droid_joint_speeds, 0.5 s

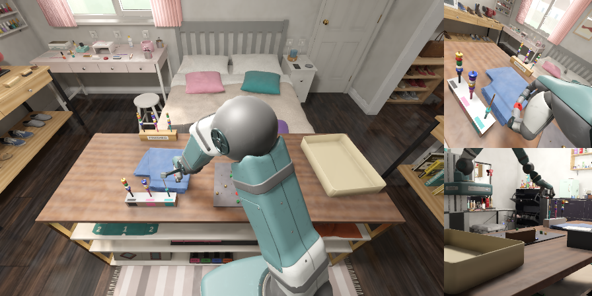R joints -29 30 120 -8 25, 503 285 1010, -5 25 -97, 99 16 0, 4, tips 18 33 106, 18 59 108, 6 45 63. Torso joints 725. Base. Head -8 47. Camera -7 162 1680, 69 -10 -71, -14 -99 0

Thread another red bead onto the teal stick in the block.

[-0.12, 0.02, -0.14, 0.12, 0.01, 1.00, 0.001, -0.007, 0.002, 0.000, 0.006, 0.002, 0.000, 0.000, 0.000, 0.000, 0.000, 0.000, 0.000, 0.00, 0.00]
